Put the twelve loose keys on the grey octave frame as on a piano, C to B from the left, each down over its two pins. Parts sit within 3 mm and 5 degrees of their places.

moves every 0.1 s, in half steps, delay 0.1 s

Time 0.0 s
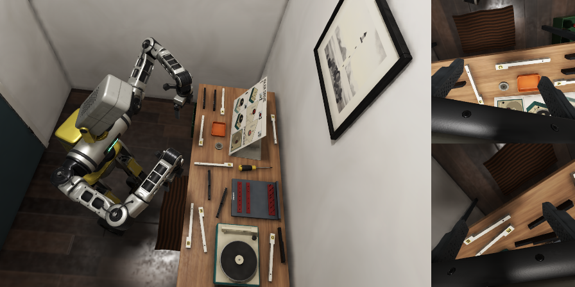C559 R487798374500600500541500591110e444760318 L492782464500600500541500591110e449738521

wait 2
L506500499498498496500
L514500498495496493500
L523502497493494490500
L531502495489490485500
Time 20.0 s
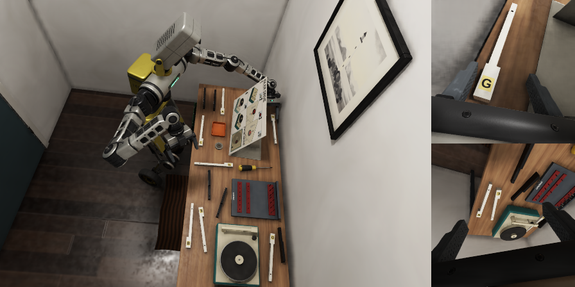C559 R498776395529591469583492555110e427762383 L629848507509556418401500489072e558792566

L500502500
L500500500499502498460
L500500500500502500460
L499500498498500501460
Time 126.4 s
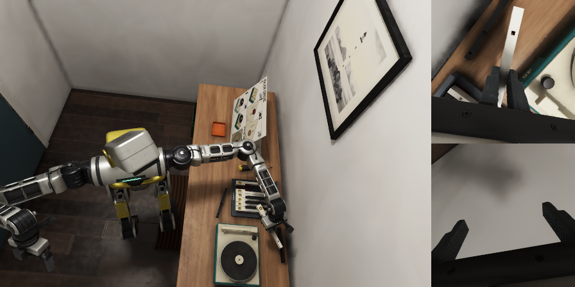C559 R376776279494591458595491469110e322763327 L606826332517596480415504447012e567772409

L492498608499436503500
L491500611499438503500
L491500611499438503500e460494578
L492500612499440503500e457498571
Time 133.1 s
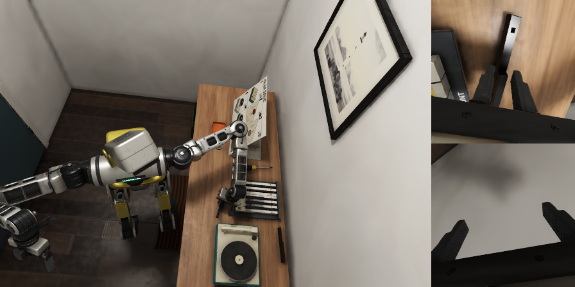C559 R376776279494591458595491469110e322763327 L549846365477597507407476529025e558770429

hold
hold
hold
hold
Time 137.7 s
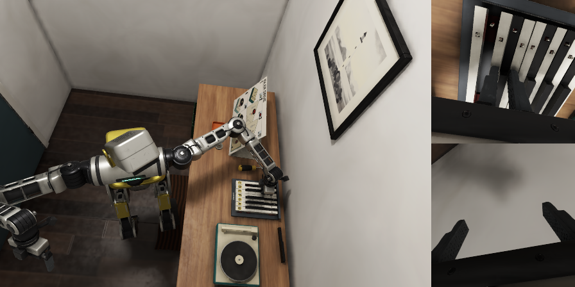C559 R376776279494591458595491469110e322763327 L604841381500600500496500400015e556768432

L500498500
L500482500
L500466496502504499500
L500464476504518500500
L503470451508534499510
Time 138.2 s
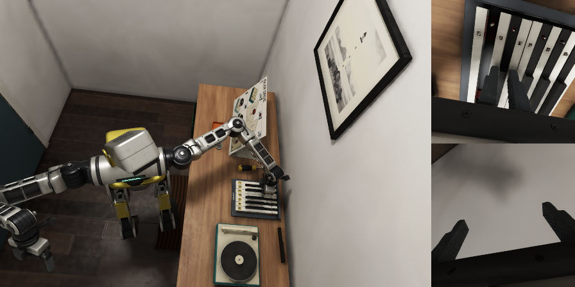C559 R376776279494591458595491469110e322763327 L604835379500600501490502401015e556767431

L507482425510548498500
L508492409512556497500
L505492402513558494500
L502490399511558491500
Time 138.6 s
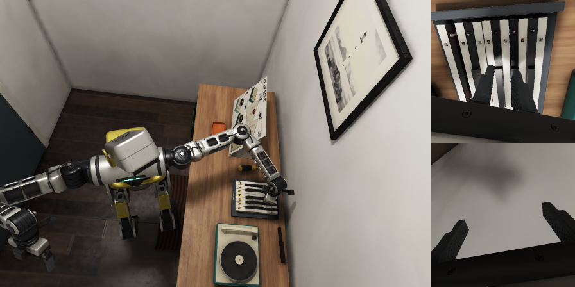C559 R376776279494591458595491469110e322763327 L605832363504600508456509411025e565769416

L503494396510558487500
L507500396510558487500
L521500397508558488500
L532496399508556488500
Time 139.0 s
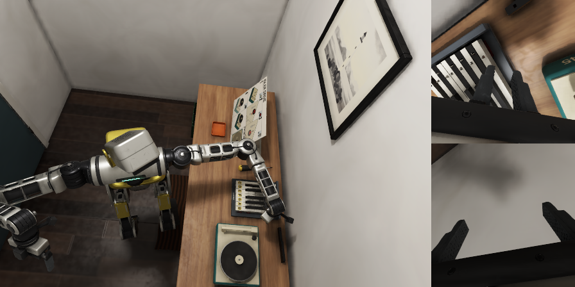C559 R376776279494591458595491469110e322763327 L607831340517598512423521440025e569773397

L544494400506554489500
L552494403504554489500e498506409
L556498413504550489500e490502413
L552500423502544490500e485504421
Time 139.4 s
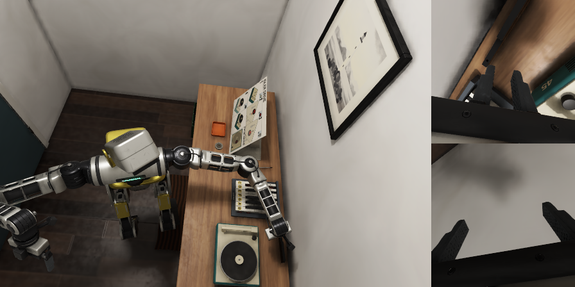C559 R376776279494591458595491469110e322763327 L617830318528596507407529477025e568775377

L542514440500534491500e485508437
L530524459499524494500
L519526479498512496500
L508522494
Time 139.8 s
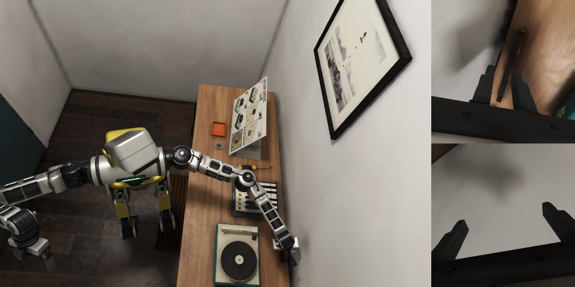C559 R376776279494591458595491469110e322763327 L624834306534594501406534500025e565777365

L503512501
L500504500
hold
hold
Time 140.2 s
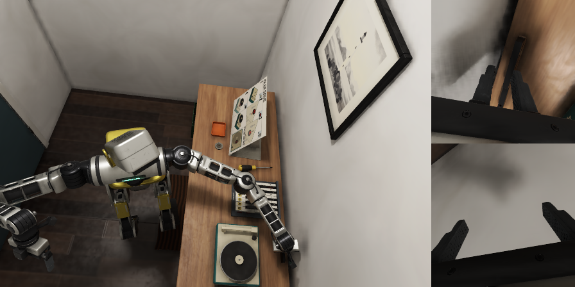C559 R376776279494591458595491469110e322763327 L625836306534594500406534500025e565778365

L498514501
L498528501
L498536501
L498538501
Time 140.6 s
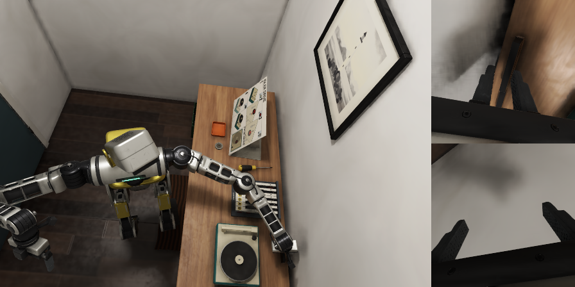C559 R376776279494591458595491469110e322763327 L625841306534594500406534499025e565780365

L500530500500502500500
L500520500
L500510500500500500500
L500504500
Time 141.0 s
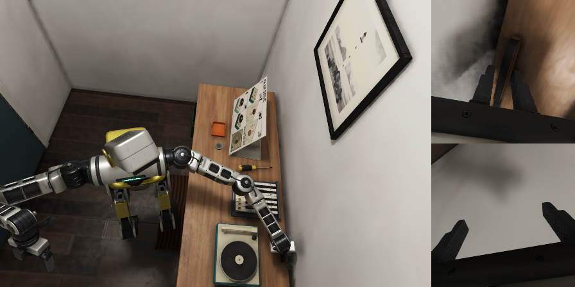C559 R376776279494591458595491469110e322763327 L625846306534594500406534500025e565782364

hold
hold
L500500500500500500475
hold
hold
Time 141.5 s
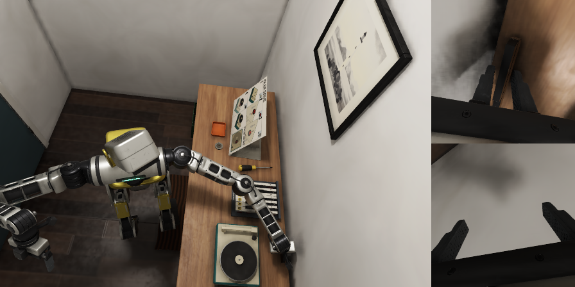C559 R376776279494591458595491469110e322763327 L625846306534594500406534500012e564782364

hold
hold
hold
L500484500
L499464503
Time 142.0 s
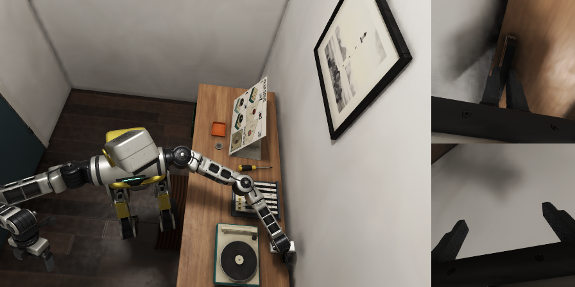C559 R376776279494591458595491469110e322763327 L624846306534594500406534500010e565781364

L496442515501510502500
L488432532500520504500
L479432557501532508500
L470440581502544510500
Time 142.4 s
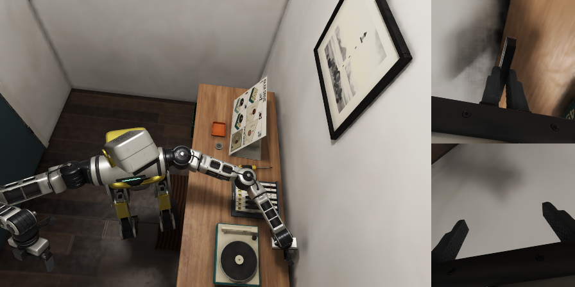C559 R376776279494591458595491469110e322763327 L622831313531595496406532514010e569776378

L464454592503552512500
L461464596504556514500
L462476597506560515500
L461484600508562514500
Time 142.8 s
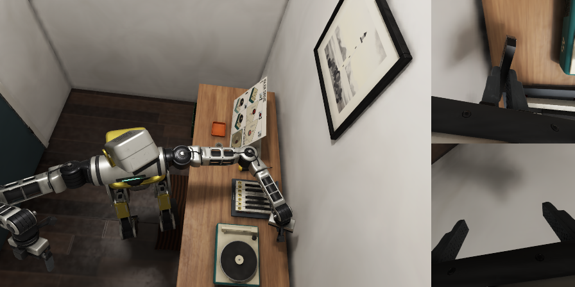C559 R376776279494591458595491469110e322763327 L615823331521597488415524548010e568771404

L461492600509562511500e477494588
L461498602511562510500e472498580
L461500602513562510500e467496575
L462502604512560508500e462490573
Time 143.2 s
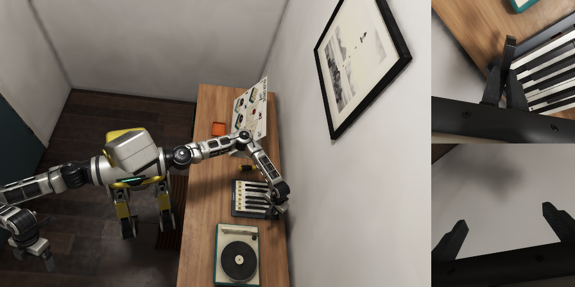C559 R376776279494591458595491469110e322763327 L605821356506599490450512586010e562769422

L461502606511558506500e459492570
L462500608513556505500e453490568
L465506600512548503500e453494562
L471516589510540502500
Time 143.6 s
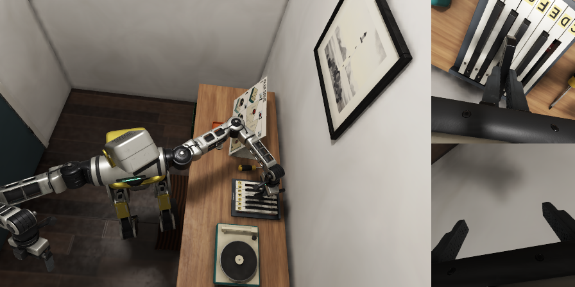C559 R376776279494591458595491469110e322763327 L597822377501600496485504599010e551768438

L480532563507528501500
L487542536504518500500
L496538515503510501500
L500526504
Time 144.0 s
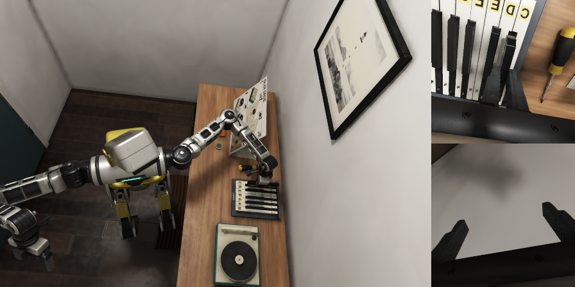C559 R376776279494591458595491469110e322763327 L593829389499600500504500600010e547767443

L500514500
hold
hold
hold
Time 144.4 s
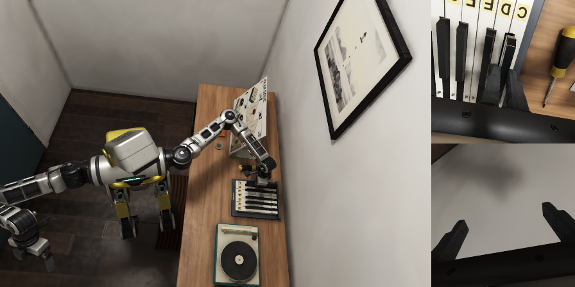C559 R376776279494591458595491469110e322763327 L593832389499600501505499600010e547767443

L500504500
L502510499
L502512499
L500512500
L500514500
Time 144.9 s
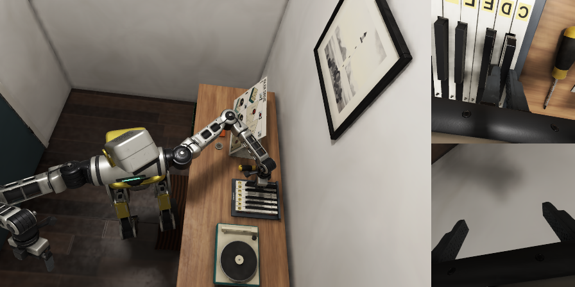C559 R376776279494591458595491469110e322763327 L594834389499600501505499600010e547767442

L500518500
L500520500e502512499
L500522500e500508500
L500518500e500502500
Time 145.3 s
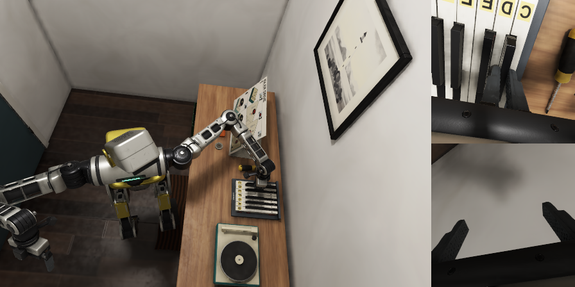C559 R376776279494591458595491469110e322763327 L593838389499600500505500600010e548769442

L500510500
L500504500
hold
hold
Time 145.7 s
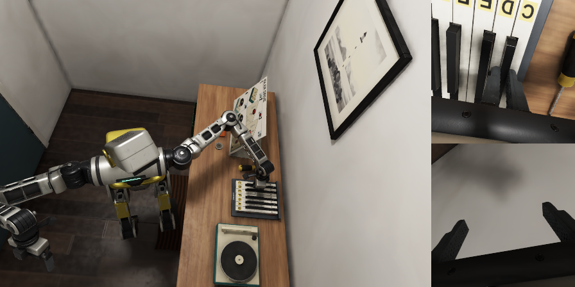C559 R376776279495591458595491469110e322763327 L593840389499600501505500600010e548769442

L500502500500500500510
L500502500500500500505
hold
hold
L500490500
